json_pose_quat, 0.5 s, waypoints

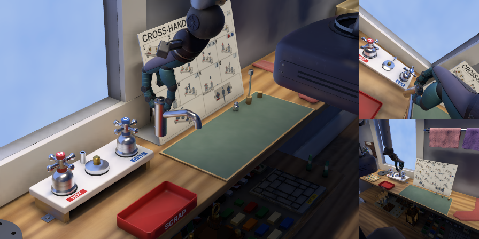R 454 144 198, -3 -1 -100, 99 16 -3, 21, tips 14 25 124, 24 61 125, 7 62 125, -10 43 56, -22 42 51. Base. Camera -370 872 734, 64 -61 -47, -69 -73 1
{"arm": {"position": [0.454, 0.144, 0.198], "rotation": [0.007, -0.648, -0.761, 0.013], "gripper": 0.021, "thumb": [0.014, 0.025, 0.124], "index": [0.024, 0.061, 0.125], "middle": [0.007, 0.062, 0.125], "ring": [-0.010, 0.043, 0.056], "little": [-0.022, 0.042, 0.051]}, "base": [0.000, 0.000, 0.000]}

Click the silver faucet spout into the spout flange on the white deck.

{"arm": {"position": [0.473, 0.265, 0.196], "rotation": [0.008, -0.648, -0.761, 0.016], "gripper": 0.007, "thumb": [0.016, 0.048, 0.117], "index": [0.021, 0.049, 0.121], "middle": [0.006, 0.052, 0.120], "little": [-0.021, 0.041, 0.051]}}
